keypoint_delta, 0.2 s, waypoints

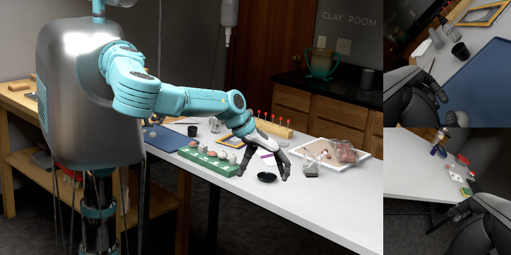R 215 607 1282, 0 100 1, 100 0 -2, 96, tips 15 -12 123, 21 106 124, 4 106 125. L -124 780 2067, 1 100 1, -73 1 -69, 8, tips 18 -31 106, 18 -64 108, 6 -44 74. Base. Camera 829, 1 35 94, 100 -4 0

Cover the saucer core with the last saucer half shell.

R500500500 L465502535502500502496501496t500501500i500500500m500500500 B500500500
